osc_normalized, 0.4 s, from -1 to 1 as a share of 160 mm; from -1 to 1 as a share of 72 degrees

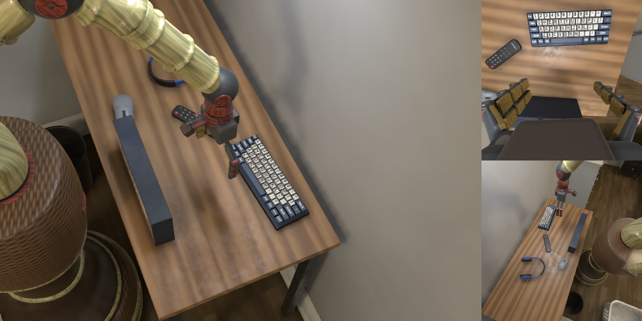R 557 42 206, 1 0 -100, 38 -93 0, 132. Base. Camera 456 -691 1401, 11 51 -85, 99 -13 5

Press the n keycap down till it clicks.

done
